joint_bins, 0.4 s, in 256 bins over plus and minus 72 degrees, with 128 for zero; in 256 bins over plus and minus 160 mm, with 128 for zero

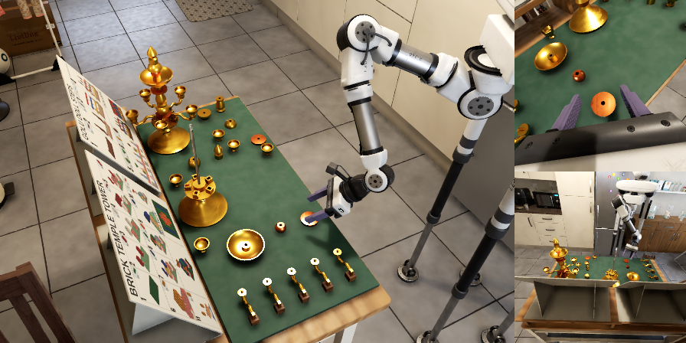R joints 13 117 -134 134 -139 75 145, 672 150 65, 73 -11 -67, -15 -99 0, 70. Torso joints 670. Base. Camera 810 992 1058, 1 -71 -71, -100 -1 -1

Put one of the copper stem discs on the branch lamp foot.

130 117 128 125 121 134 125 162 129 128 128 128
